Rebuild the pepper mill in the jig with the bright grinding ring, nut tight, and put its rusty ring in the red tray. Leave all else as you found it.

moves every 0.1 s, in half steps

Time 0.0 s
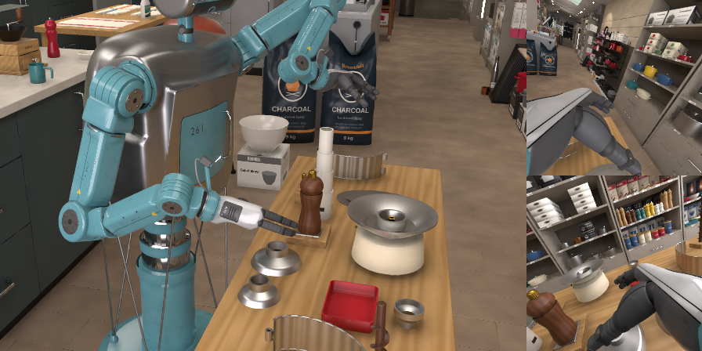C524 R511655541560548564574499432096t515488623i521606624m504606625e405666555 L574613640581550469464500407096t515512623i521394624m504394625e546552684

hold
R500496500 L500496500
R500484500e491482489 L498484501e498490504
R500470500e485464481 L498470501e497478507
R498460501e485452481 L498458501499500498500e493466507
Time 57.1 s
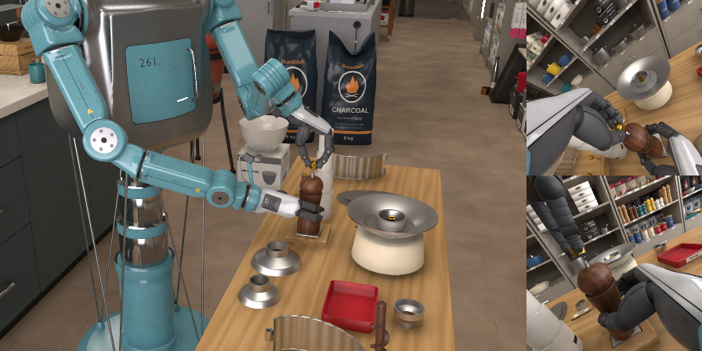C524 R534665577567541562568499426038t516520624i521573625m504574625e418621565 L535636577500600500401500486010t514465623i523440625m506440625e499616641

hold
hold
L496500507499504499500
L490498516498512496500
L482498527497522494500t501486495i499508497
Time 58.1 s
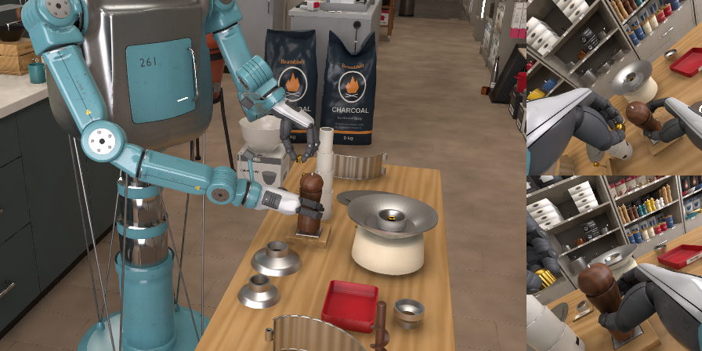C524 R534662577567541562568500427038t515520624i521573625m503574625e416622566 L526637590506600494403508522010t514465623i524440625m506440625e499624664

R500436500e479512513 L466538542501536496500e505504590
R500420500 L470550537501536496500
R499416499 L475564534501536499500
R500416500 L479572530504536501500
R500416500501500499500 L491582527506536503500
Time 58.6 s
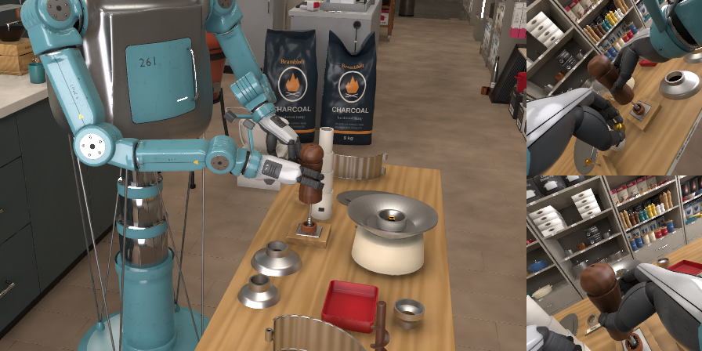C524 R534642577567541562568500426038t515520624i521572625m503574625e412625570 L518652600507600494416509553010t514465623i524440625m506440625e500623688

R500418500e505496491 L499590527507536504500
R500418500e508492477 L506590528509534505500
R498420493e511488471 L510586527509530508500
R487434465e496484444 L512568520506520508500
R473452435e480478423 L509548511503512506500
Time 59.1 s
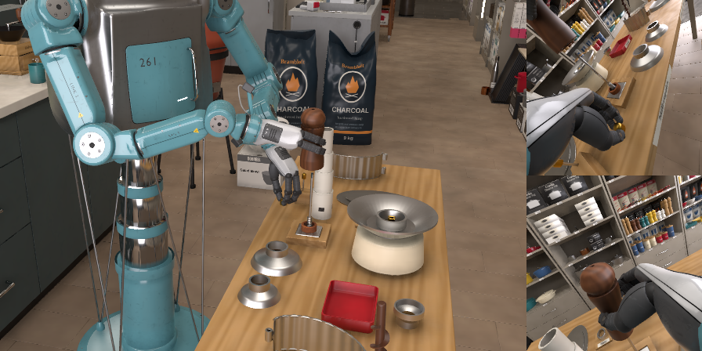C524 R533621574568541562568500426038t515520624i521572625m503574625e413623563 L519674607501600500434501575010t514465623i524440625m506440625e504618699

R463468414e467478419 L503534503
R460476406e463478429 L501526501
R460480403e462478439 L499518501500500500500
R461480405 L500512500
R460482406 L500506500
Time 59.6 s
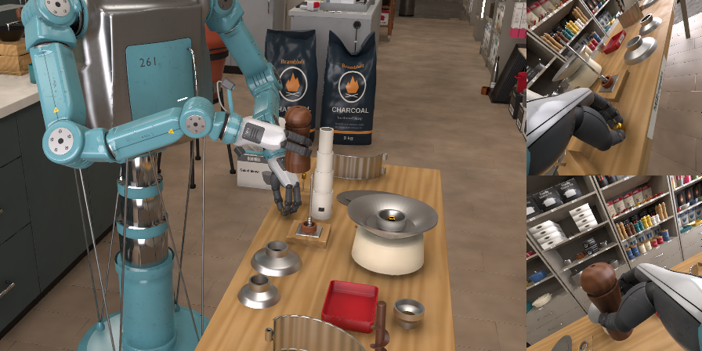C524 R523614549567540562568500426038t515520624i521572625m503574625e404616544 L519681608499600500436499577010t514465623i524440625m506440625e503618698

R460484403
R460486406t501519496m501492498
R463484412
R470486430
R481490454
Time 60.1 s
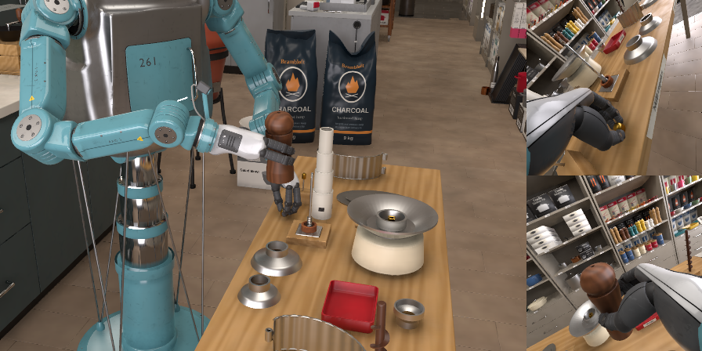C524 R513610525567540562568500426038t515520624i521572625m504574625e395608532 L519681608500600500436500577010t514465623i524440625m506440625e503618698

R491496478
hold
hold
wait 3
R500500503
hold
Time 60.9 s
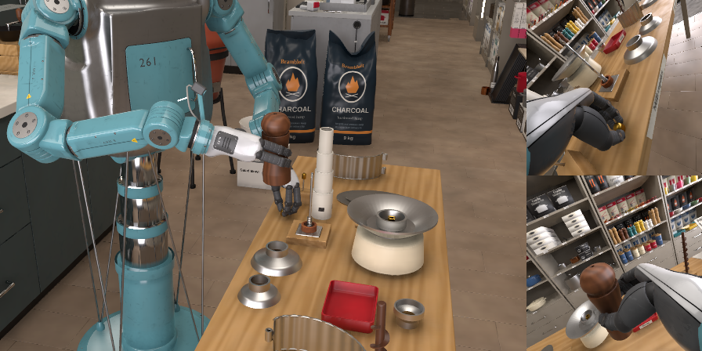C524 R512610523567540562568500426038t515520624i521572625m504574625e394607531 L519681608500600500436499577010t514465623i524440625m506440625e503618698

hold
Lt502486495i498509496
hold
Lt502489497i499507498m500506498
Lt500496499i500502500m500502500
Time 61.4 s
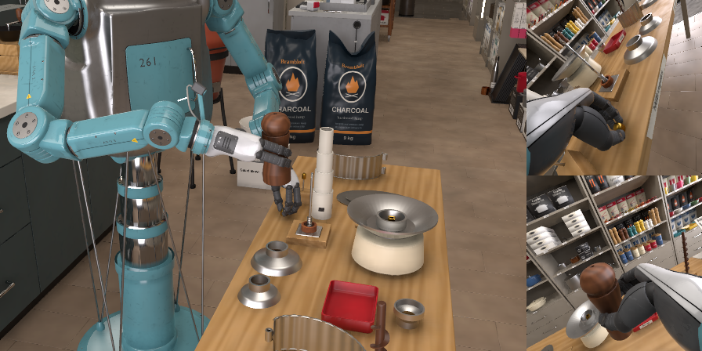C524 R512610523567540562568500426038t515520624i521572625m504574625e394607531 L519681608500600500436500577010t515465623i524440624m506440624e503618698

Lt500501500i500499500m500499500
Li500499500m500498500
Lt500501500i500498500m500498500
Lt500502500i500497500m500497500
Lt500506500i500493500m500494500
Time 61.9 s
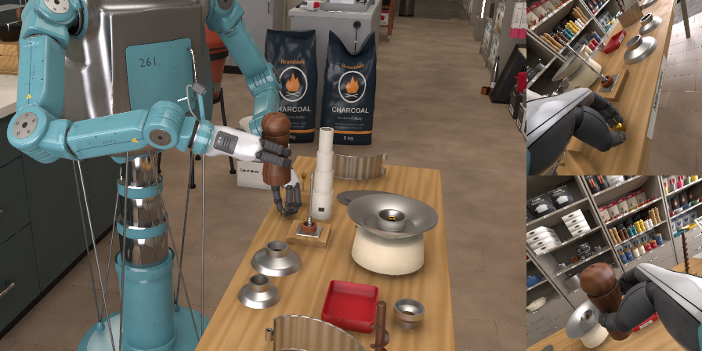C524 R512610523567540562568500426038t515520624i521572625m504574625e394607531 L519681608500600500436500577015t514468623i524438625m506437625e503618698

Lt500511500i500490500m500491500
hold
Lt501506500
Lt501502500
Lt501501501m501499500
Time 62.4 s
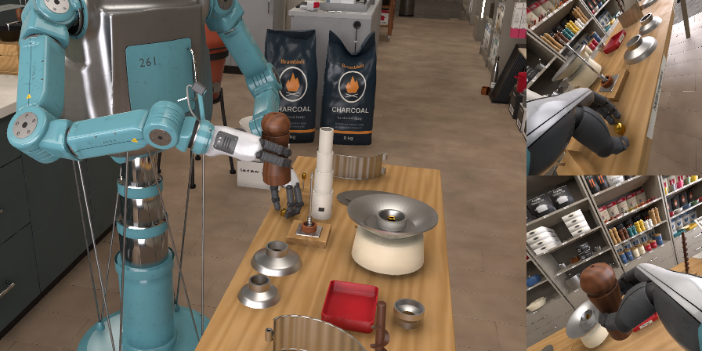C524 R512610523567540562568500426038t515520624i521572625m504574625e394607531 L519681608500600500436500577035t515478624i524428625m506428625e503618698

Lt500501501
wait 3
L500498500
L500492500
L500484500
L501470499499498499500
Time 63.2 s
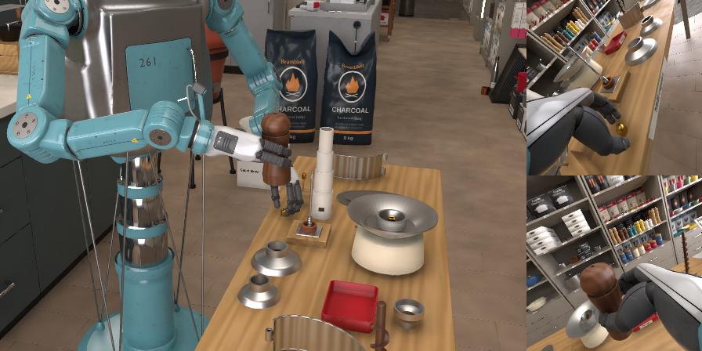C524 R512610523567540562568500426038t515520624i521572625m504574625e394607531 L519678608500600500436500576036t515479624i524428625m507428625e504618699

L500462497497494500500
L497468489490484502500
L495478482483472500500e474516495
L492486476480468500500
L492490476480468500500
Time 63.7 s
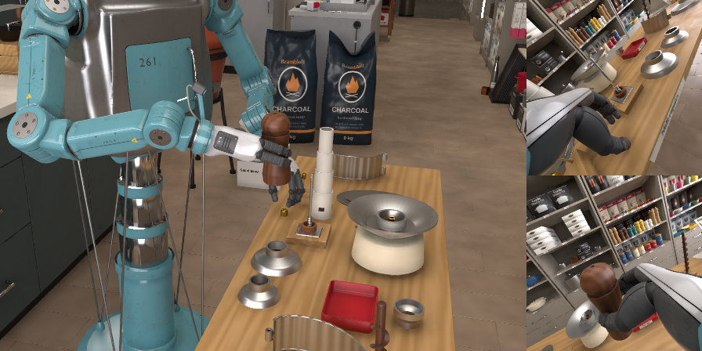C524 R512610523567540562568500426038t515520624i521572625m504574625e394607531 L518672603500599487421508561036t515479624i524428625m507428625e499620698

L492492476480466500500
L494494477480466500500
L494494477480468500500
L494494477479468499500
L495494479479468499500
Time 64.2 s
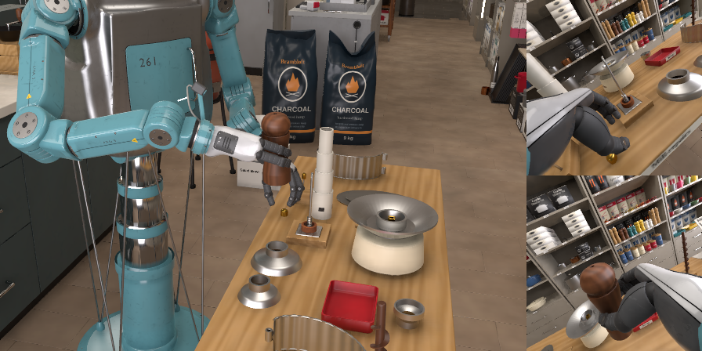C524 R512610523567540562568500426038t515520624i521572625m504574625e394607531 L517670596507595470407517531036t515479624i524428625m507428625e485627693

L497494480480468500500
L497496480480466500500
L497496480479466499500e460512470
L498496482480468500500e482506472
L501496482479468502500e502504472
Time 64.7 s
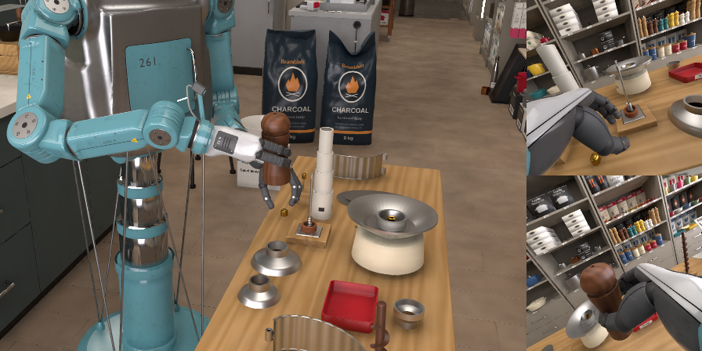C524 R512610523567540562568500426038t515520624i521572625m504574625e394607531 L517668590518588456402519498036t515479624i524428625m507428625e474631685

L501496482477468500500e509502470
L501496482479468499500e509502467
L502496483480468500500e495502465
R500500500 L504496484479468502500e484504462
L504496484479468502500e492502462
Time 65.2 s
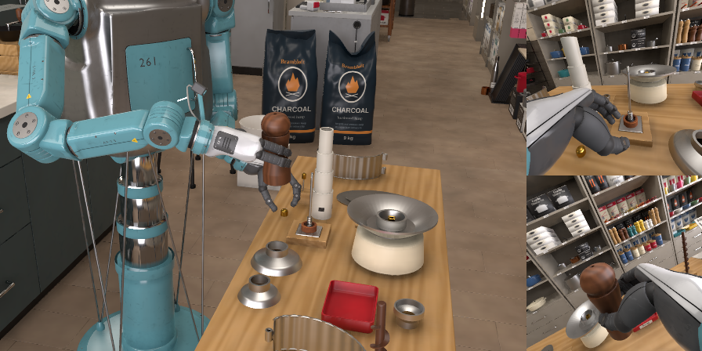C524 R512610523567540562568500426038t515520624i521572625m504574625e394607531 L519667585533578447407515465036t515479624i524428625m507428625e474631676

L505496486479468502500e496500460
L508496486479468502500e488500461
L510496487479468502500e479498458
L508496489480468500500e479496458
L508496489482470502500e494496461
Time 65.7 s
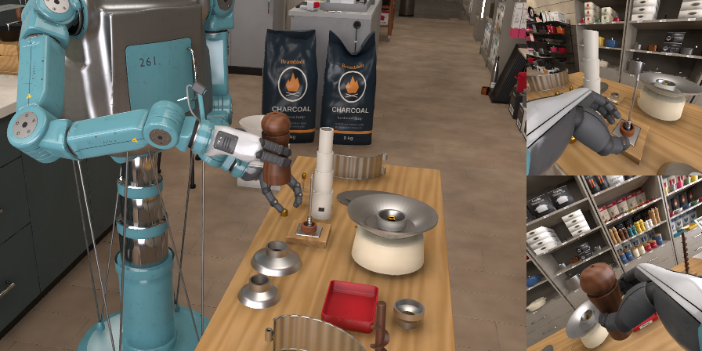C524 R512610523567540562568500426038t515520624i521572625m504574625e394607531 L521665582548568444422505438036t515479624i524428625m507428625e471631665

L507498493484476502500e505496469
L506498494489484500500e508496480
L501498499494492500500e505498489
hold
L500500500
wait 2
